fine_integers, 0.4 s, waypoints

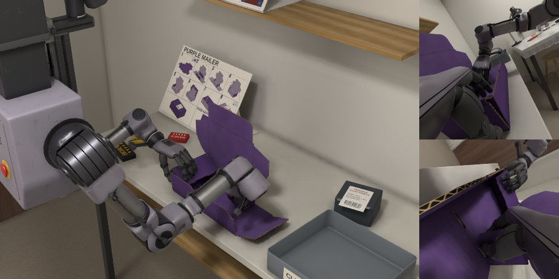R 591 -109 778, 45 12 -88, -9 99 9, 6, tips 16 44 123, 21 58 124, 5 73 122, -13 70 122, -33 72 109. L 492 104 814, 1 -45 -89, -31 85 -43, 66, tips 11 -5 124, 24 -86 126, 5 -87 126, -14 -88 122, -36 -87 110. Base. Camera -386 -1232 1872, 52 69 -50, 79 -61 -2
59127,-10860,77812,-926,26595,1464,612,1627,4425,12296,2145,5793,12366,500,7283,12177,-1280,6984,12229,-3338,7239,10932,49204,10418,81370,4759,-29606,7092,6629,1100,-506,12395,2406,-8619,12583,500,-8652,12568,-1449,-8848,12208,-3636,-8661,10979,0,0,0

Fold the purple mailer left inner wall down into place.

58811,-10895,76534,-1007,26752,1352,0,1796,5983,11587,2015,3974,11561,500,7332,12170,-1306,7046,12195,-3322,7260,10932,52460,11400,80748,1052,-30920,7101,6440,1464,-661,12440,2356,-8588,12579,500,-8648,12568,-1449,-8646,12109,-3626,-8608,11037,-10,42,-5
